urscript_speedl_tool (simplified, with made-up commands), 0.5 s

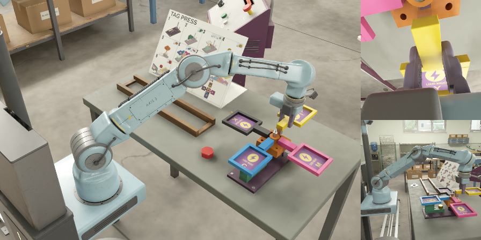R 366 820 1023, 0 100 0, -72 0 69, 23. Base. Camera 952, 0 62 79, 100 0 0

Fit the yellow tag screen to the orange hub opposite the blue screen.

speedl(in_tool([-0.001, 0.000, 0.013, 0.00, 0.00, 0.01]), a=5)
rq_move(208)
set_base([0.000, 0.000, 0.000])
